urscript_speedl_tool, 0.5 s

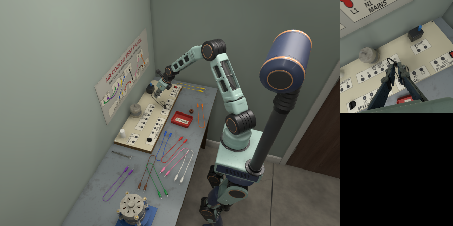R -110 1083 1222, -39 89 23, 52 1 85, 11. Base. Camera 1245, -1 72 69, 100 2 0

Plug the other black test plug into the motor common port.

speedl(in_tool([-0.018, -0.030, 0.117, -0.21, 0.33, 0.33]), a=5)
rq_move(255)
set_base([0.000, 0.000, 0.000])
